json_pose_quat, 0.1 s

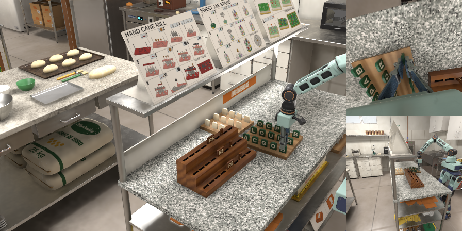R 456 -224 61, 1 0 -100, -5 100 0, 8. Base. Camera -120 1228 1046, 58 -66 -48, -76 -65 -4
{"arm": {"position": [0.456, -0.224, 0.061], "rotation": [0.003, -0.026, 1.000, 0.001], "gripper": 0.008}, "base": [0.000, 0.000, 0.000]}

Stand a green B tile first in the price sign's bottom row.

{"arm": {"position": [0.456, -0.224, 0.066], "gripper": 0.000}}
